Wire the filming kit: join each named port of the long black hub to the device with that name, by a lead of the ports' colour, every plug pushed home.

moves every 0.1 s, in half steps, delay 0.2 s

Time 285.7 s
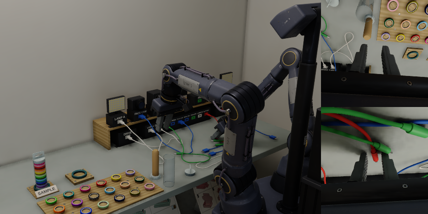C520 R567696692456577546428500430024e638590646 L502639583482595525420500440025e556586503

R502502497500500500476
hold
hold
hold
hold
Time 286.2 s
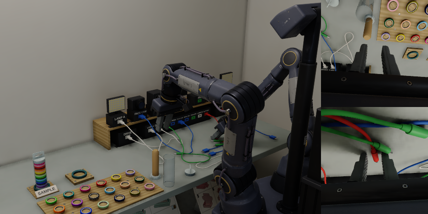C520 R567696692455577546428500430010e638590647 L502639583482595525420500440025e556586503

hold
hold
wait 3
R502486501
R503474502498500499500
R506464509
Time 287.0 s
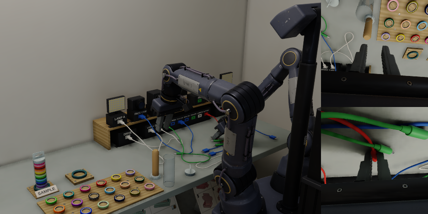C520 R567696692456577545428500430009e638589646 L502639583482595525420500440025e556586503

R509462516
R511460522
R517460529500502500500
R529456549498504499500
R540454572498504499500
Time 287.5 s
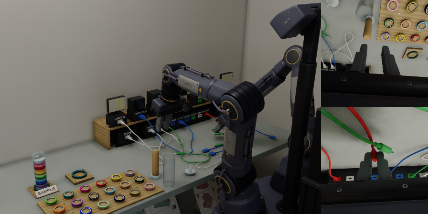C520 R569686697456578545428500431009e642586639 L502639583482595525420500440025e556586503

R547464586497504498500
R550474593
R554484601498504499500
R554494601499504497500
R554500601499504497500
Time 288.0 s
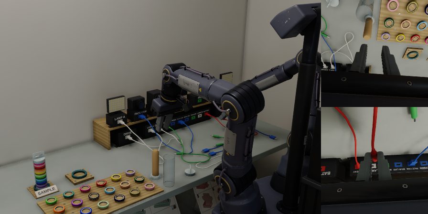C520 R581678719459579545425499433009e655591647 L502639583482595525420500440025e556586503

R554502598499506497500
R555506599498506499500
R553510600497504498500
R545518600498504499500
R533526593499504497500
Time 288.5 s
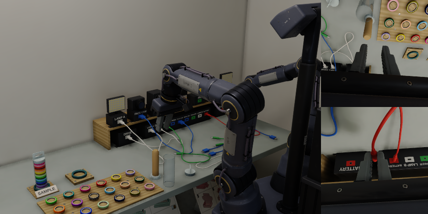C520 R595680746462581545423499437009e659602660 L502639583482595525420500440025e556586503

R509534579501504498500
R489536565
R479530544
R482520526
R490508510
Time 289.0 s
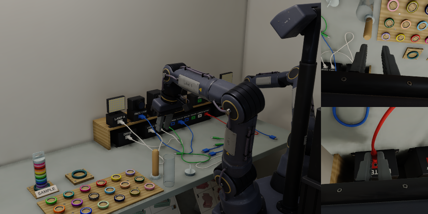C520 R597688765464582545421500438009e654617673 L502639583482595525420500440025e556586503

R496502502500500500500
R499498497
hold
R499496497
R499494502
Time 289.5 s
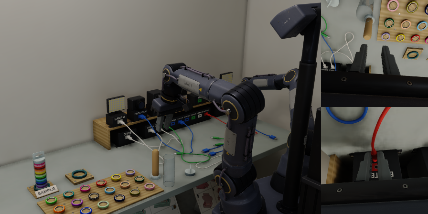C520 R595690767464582545421500438009e652619674 L502639583482595525420500440025e556586502

R495492504502500501500
R495494504503500502500
R495492504
R495492504502502501500
R494494505
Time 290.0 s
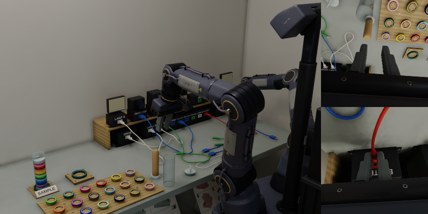C520 R594689768464581546421500438009e652620674 L502639583482595525420500440025e556586503

R493496507502500501500
R493498507
R493498507
R493496507
R490498510
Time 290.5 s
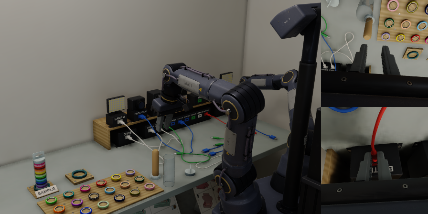C520 R593688770464581546421500439009e650621675 L502639583482595525420500440025e556586503

R489498512
R489500512
R487500515
R487500515
R487500515
